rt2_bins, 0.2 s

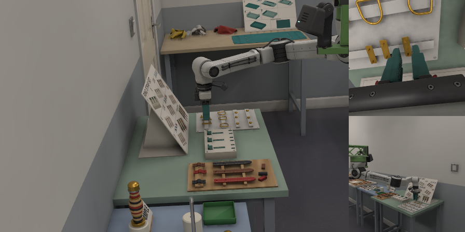R 918 -118 45, 0 0 -100, -25 97 0, 22. Base. Camera 489 1775 805, 27 -89 -36, -96 -26 -9

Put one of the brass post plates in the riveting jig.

0 128 128 114 128 128 128 197 128 128 128
